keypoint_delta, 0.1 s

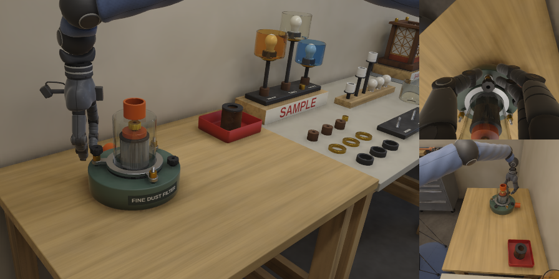R -270 456 876, 1 100 -1, -11 1 99, 28, tips 0 -25 177, 15 25 178, -15 26 178. Camera 1345, 3 43 90, 100 -7 0

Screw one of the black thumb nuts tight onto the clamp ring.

R517498494500501495499501504t500499500i500499499m500500500
